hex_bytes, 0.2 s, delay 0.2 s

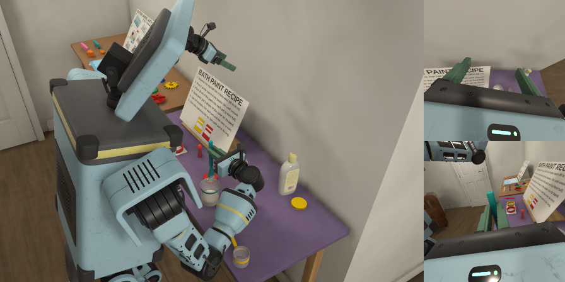R 5 856 1063, -64 3 77, 77 0 64, 13. L 63 640 1346, 78 58 25, 31 0 -95, 98. Base. Camera 1127, 0 61 79, 100 0 0

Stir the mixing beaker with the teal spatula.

7BB8CE73B7E76497DFFFF8008008008008008001B4800800800
